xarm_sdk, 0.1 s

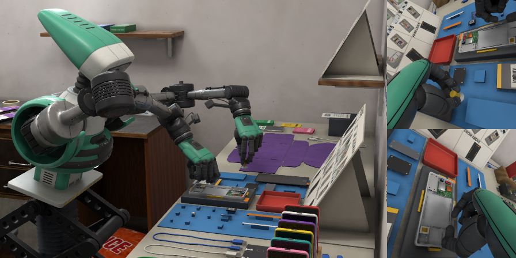R 478 -16 48, 0 0 -100, 94 -33 0, 7, tips 17 31 106, 18 62 108, 6 43 74, -10 40 66, -21 39 59. L 562 163 74, 0 0 -100, -56 83 0, 5, tips 15 -36 125, 24 -55 126, 6 -56 125, -10 -42 58, -21 -41 52. Base. Camera 907 -1483 614, -29 92 -25, 96 29 -2
right.set_servo_cartesian([478.1, -15.5, 48.0, 179.9, 0.2, 70.7])
right.set_gripper_position(59)
right.move_thumb(17.4, 31.1, 106.0)
right.move_index(17.9, 62.2, 107.6)
right.move_middle(6.3, 43.3, 74.0)
right.move_ring(-10.0, 40.5, 65.9)
right.move_little(-21.2, 39.4, 59.3)
left.set_servo_cartesian([561.8, 163.5, 74.1, 179.9, -0.3, -145.6])
left.set_gripper_position(45)
left.move_thumb(15.0, -35.5, 125.0)
left.move_index(24.0, -55.2, 126.2)
left.move_middle(5.9, -56.0, 125.4)
left.move_ring(-10.3, -42.2, 57.6)
left.move_little(-21.5, -41.2, 52.2)
base.move(0.0, 0.0, 0.0)

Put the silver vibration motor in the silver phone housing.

right.set_servo_cartesian([479.4, -26.5, 46.6, 179.9, 0.2, 80.2])
right.set_gripper_position(16)
right.move_thumb(17.4, 30.1, 106.0)
right.move_index(17.9, 61.2, 107.6)
right.move_middle(6.3, 44.3, 74.0)
right.move_ring(-10.0, 39.5, 65.9)
right.move_little(-21.2, 38.4, 59.3)
left.set_servo_cartesian([562.0, 163.2, 74.1, 179.9, -0.2, -145.6])
left.set_gripper_position(0)
left.move_thumb(15.4, -44.1, 122.7)
left.move_index(23.0, -50.4, 124.7)
left.move_middle(5.9, -51.9, 123.6)
left.move_ring(-10.5, -42.1, 57.4)
left.move_little(-20.9, -41.3, 52.3)
base.move(-0.1, 0.0, 0.0)
